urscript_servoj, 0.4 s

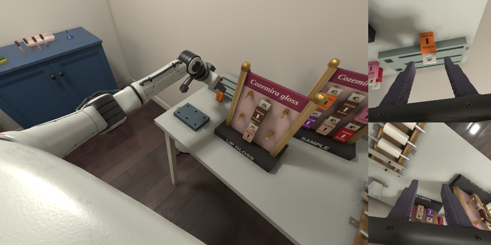R joints 94 68 -64 122 97 -104 47, 405 -290 314, 25 4 -97, -14 99 0, 46. L joints 55 23 -43 61 46 -53 1, 751 188 106, 66 -25 -71, 35 94 0, 58. Torso joints 392. Base. Head 28 49. Camera 139 37 558, 58 31 -75, 47 -88 0
servoj([1.6435, 1.1829, -1.1122, 2.1302, 1.6897, -1.8195, 0.8136]) # right
rq_move(163) # right
servoj([0.9625, 0.3958, -0.7507, 1.0639, 0.8022, -0.9276, 0.0226]) # left
rq_move(140) # left
set_torso([0.392])
set_base([0.000, 0.000, 0.0000])
set_head([0.4879, 0.8543])

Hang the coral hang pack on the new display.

servoj([1.6441, 1.1813, -1.1130, 2.1307, 1.6884, -1.8202, 0.8165]) # right
servoj([0.9805, 0.2975, -0.7566, 0.8335, 0.8268, -0.7983, -0.0904]) # left
set_base([0.000, 0.000, 0.0002])
